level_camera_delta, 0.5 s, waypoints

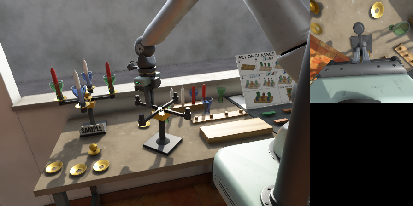R -43 316 719, 0 100 0, 58 0 82, 7. Base. Camera 488, -3 40 92, 100 7 0

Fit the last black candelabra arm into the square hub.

R500506500500500500493 B500500500
